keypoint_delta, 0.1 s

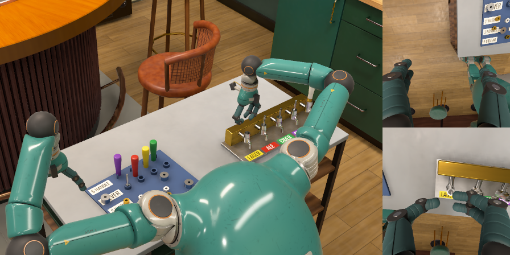R 239 1188 1552, -1 100 -1, 68 1 74, 21, tips 0 -20 130, 12 19 131, -12 19 131. L -323 1028 992, 1 100 0, 87 -1 50, 126, tips 0 75 145, 12 -74 147, -12 -74 147. Base. Camera 1335, 2 62 78, 100 -4 0

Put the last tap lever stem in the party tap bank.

R454506474502500505499500495t500500500i500499500m500500500 L500500500 B500500500
